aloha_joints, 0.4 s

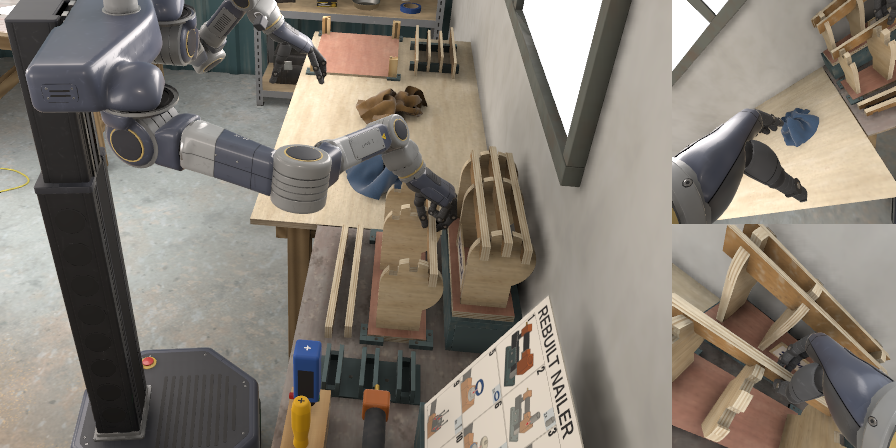R joints 26 88 -100 75 56 -64 70, 635 -130 961, -1 -1 -100, 98 -17 -1, 10, tips 15 34 124, 23 59 125, 6 59 126, -10 43 56, -22 42 51. L joints -104 -66 130 131 69 -107 34, 372 287 1104, 0 0 -100, -100 0 0, 96, tips 15 12 123, 21 -106 124, 4 -106 125, -13 -107 122, -28 -104 102. Torso joints 612. Base. Camera 290 -1307 1816, 10 81 -58, 99 -10 3
[-1.816, -1.159, 2.277, 2.283, 1.200, -1.866, 0.589, 1.00, 0.015, 0.012, 0.123, 0.021, -0.106, 0.124, 0.004, -0.106, 0.125, -0.013, -0.107, 0.122, -0.028, -0.104, 0.102, 0.456, 1.528, -1.737, 1.304, 0.970, -1.120, 1.216, 0.10, 0.015, 0.034, 0.124, 0.023, 0.059, 0.125, 0.006, 0.059, 0.126, -0.010, 0.043, 0.056, -0.022, 0.042, 0.051, 0.612, 0.000, 0.000, 0.000]

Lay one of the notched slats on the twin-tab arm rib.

[-1.816, -1.159, 2.277, 2.283, 1.200, -1.866, 0.589, 1.00, 0.015, 0.012, 0.123, 0.021, -0.106, 0.124, 0.004, -0.106, 0.125, -0.013, -0.107, 0.122, -0.028, -0.104, 0.102, 0.451, 1.508, -1.746, 1.291, 0.952, -1.107, 1.221, 0.00, 0.017, 0.050, 0.119, 0.022, 0.051, 0.122, 0.005, 0.051, 0.122, -0.010, 0.043, 0.056, -0.022, 0.042, 0.051, 0.612, 0.000, 0.000, 0.000]
